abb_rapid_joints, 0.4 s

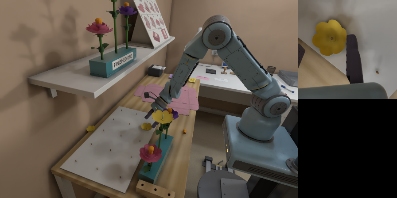R joints -19 44 -20 121 105 53 16, 584 122 47, 50 51 -70, 71 -70 0, 65. Torso joints 480. Base. Camera 390 753 535, 25 -83 -50, -95 -32 6
MoveAbsJ [-19.0,43.9,-20.4,121.4,104.8,53.4,16.4], vmax, fine, tool0;
g_MoveTo 65.1;
Set_torso [480.1];
Set_base [0.0,0.0,0.0];

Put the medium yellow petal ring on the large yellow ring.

MoveAbsJ [-19.6,46.8,-19.9,119.7,106.9,53.8,15.4], vmax, fine, tool0;
